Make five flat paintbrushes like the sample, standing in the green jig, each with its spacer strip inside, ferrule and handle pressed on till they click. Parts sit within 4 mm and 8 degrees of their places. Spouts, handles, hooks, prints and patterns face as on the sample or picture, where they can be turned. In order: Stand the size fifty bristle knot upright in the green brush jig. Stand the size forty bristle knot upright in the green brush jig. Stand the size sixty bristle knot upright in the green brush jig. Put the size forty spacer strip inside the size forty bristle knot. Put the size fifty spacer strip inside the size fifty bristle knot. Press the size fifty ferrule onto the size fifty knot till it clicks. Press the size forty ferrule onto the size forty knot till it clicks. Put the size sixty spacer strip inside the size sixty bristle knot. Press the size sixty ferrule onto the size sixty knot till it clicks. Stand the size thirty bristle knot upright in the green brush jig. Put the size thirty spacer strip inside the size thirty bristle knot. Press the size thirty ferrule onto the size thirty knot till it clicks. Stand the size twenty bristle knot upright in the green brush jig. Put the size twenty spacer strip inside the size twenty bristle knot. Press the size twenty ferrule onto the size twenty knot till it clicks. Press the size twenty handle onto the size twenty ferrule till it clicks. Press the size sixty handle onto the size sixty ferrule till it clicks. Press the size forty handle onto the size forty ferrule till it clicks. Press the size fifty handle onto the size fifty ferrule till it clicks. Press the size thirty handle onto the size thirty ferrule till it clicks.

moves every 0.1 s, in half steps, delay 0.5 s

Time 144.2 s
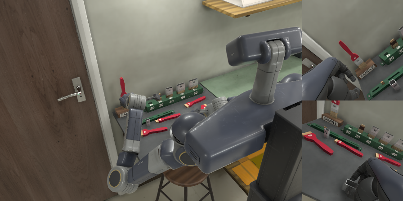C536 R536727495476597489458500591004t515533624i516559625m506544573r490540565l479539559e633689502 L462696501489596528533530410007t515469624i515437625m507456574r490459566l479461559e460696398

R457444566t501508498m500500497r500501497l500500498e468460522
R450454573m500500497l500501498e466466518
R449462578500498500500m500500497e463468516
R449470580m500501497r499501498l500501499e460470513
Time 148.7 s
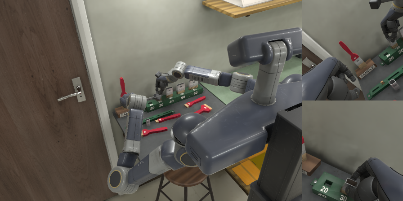C536 R494714558473596492458496591002t517535624i516558625m507545563r490543556l478542551e592671508 L462696501489595528533530410007t515469624i515437625m507456574r490459566l479461559e460696399

R503512497t500509497i501491497
R503504497t500499500i500501500
R503502497t500498500i500502500
Rt501497500i500503500
Rt500498500
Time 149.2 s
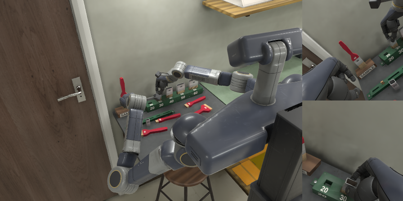C536 R494714558473596491458497591002t517535624i516558625m507545563r490543556l478542551e592670509 L462696501489595528533530410007t515469624i515437625m507456574r490459566l479461559e460696399

hold
Ri499502500m500500502r500499502l500499501
R504498498t499499500m500499506r500498506l501498505
R504494498t499495500i499506500m500499504r500499503l500499504 L507498498502504501500t500507500i500493500
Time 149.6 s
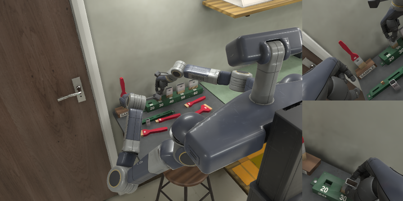C536 R494714558475596491458498591006t516532624i516561625m507545563r490543556l478542551e592669509 L462696501489596528533530410007t515469624i515437625m507456574r490459566l479461559e460697399

R503484500m499499506r500497504l500499503 L515498497500508503500
R508468499501500498500m499499505r500498504l500500502 L530498499500514506500
R520454496504500498500m500500505 L547496498499524510500
R542446494507500498500l501500502 L558494497499530510500
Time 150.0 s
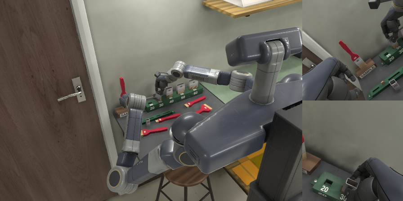C536 R494714558475596491458498591009t516530624i516563625m507545564r490543557l478541552e592669509 L462696501489595528533530410007t515469624i515437625m507456574r490459566l479461559e460696398

R572448493510498498500m500500502r500500502 L564494497501532511500
R592458492513496498500l500500502e589492516 L568498498500534513500e493492502
R600468491514496496500r500501501l500500502e596494511 L568500498500536513500e492488503
R604476489514498493500e597500501 L566502496498534511500
